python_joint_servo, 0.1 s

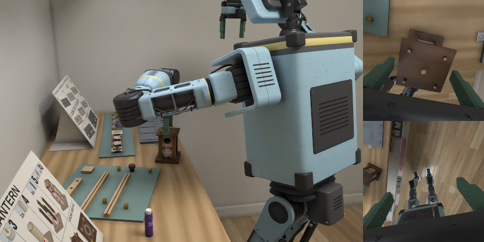R joints 135 23 -80 81 118 -115 67, 417 -113 491, 0 0 -100, 0 -100 0, 110. L joints 76 56 -66 122 79 -99 109, 384 259 137, 1 1 -100, 73 -68 0, 97. Torso joints 499. Base. Camera -634 963 578, 76 -57 -31, -60 -80 1
right.servo_j([2.350, 0.400, -1.405, 1.412, 2.068, -2.002, 1.170])
right.gripper.move(0.110)
left.servo_j([1.334, 0.977, -1.153, 2.125, 1.373, -1.734, 1.899])
left.gripper.move(0.097)
torso.move(0.499)
base.move(0.000, 0.000, 0.000)

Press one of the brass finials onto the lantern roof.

right.servo_j([2.350, 0.398, -1.404, 1.413, 2.069, -2.002, 1.172])
left.servo_j([1.374, 1.021, -1.108, 2.164, 1.439, -1.777, 1.899])
left.gripper.move(0.057)
